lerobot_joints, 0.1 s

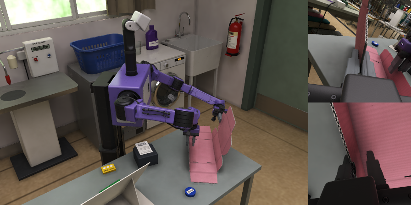R joints 93 16 61 104 -73 -74 17, 391 -9 859, -2 0 -100, 100 2 -2, 26. L joints 49 35 115 50 7 -93 -69, 581 146 940, 2 -100 0, -97 -2 25, 6. Torso joints 810. Base. Camera 400 -1347 1889, -15 86 -49, 99 15 -3
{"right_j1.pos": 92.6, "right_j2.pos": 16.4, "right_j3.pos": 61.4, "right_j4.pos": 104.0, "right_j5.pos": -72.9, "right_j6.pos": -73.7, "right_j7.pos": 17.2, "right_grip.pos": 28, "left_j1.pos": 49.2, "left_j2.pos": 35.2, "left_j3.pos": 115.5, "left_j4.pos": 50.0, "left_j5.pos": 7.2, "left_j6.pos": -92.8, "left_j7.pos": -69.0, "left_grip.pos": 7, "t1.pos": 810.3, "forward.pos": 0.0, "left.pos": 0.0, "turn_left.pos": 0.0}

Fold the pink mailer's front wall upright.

{"right_j1.pos": 92.8, "right_j2.pos": 11.1, "right_j3.pos": 63.4, "right_j4.pos": 100.8, "right_j5.pos": -70.4, "right_j6.pos": -75.3, "right_j7.pos": 19.2, "right_grip.pos": 28, "left_j1.pos": 49.2, "left_j2.pos": 34.6, "left_j3.pos": 115.5, "left_j4.pos": 48.7, "left_j5.pos": 7.2, "left_j6.pos": -93.8, "left_j7.pos": -69.4, "left_grip.pos": 5, "t1.pos": 812.9, "forward.pos": -0.1, "left.pos": 0.0, "turn_left.pos": 0.0}
